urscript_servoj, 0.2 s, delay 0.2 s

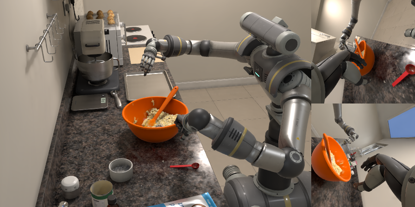R joints 75 63 -52 84 -35 62 86, 629 -247 1130, 43 56 -71, -10 81 57, 45, tips 13 10 104, 18 68 105, 3 68 105, -11 68 103, -23 70 92. L joints 54 58 -26 105 111 -77 -75, 548 216 1064, 34 -28 -90, 22 95 -22, 31, tips 12 -18 105, 20 -61 106, 5 -61 105, -8 -34 55, -18 -33 50. Torso joints 236. Camera 766 1288 1769, -10 -88 -46, -99 13 -3
servoj([1.3052, 1.0973, -0.9029, 1.4704, -0.6158, 1.0778, 1.5038]) # right
rq_move(112) # right
set_thumb([0.013, 0.010, 0.104]) # right
set_index([0.018, 0.068, 0.105]) # right
set_middle([0.003, 0.068, 0.105]) # right
set_ring([-0.011, 0.068, 0.103]) # right
set_little([-0.023, 0.070, 0.092]) # right
servoj([0.9373, 1.0037, -0.4464, 1.8284, 1.9303, -1.3515, -1.3034]) # left
rq_move(158) # left
set_thumb([0.012, -0.018, 0.105]) # left
set_index([0.020, -0.061, 0.106]) # left
set_middle([0.005, -0.061, 0.105]) # left
set_ring([-0.008, -0.034, 0.055]) # left
set_little([-0.018, -0.033, 0.050]) # left
set_torso([0.236])

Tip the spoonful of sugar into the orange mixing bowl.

halt
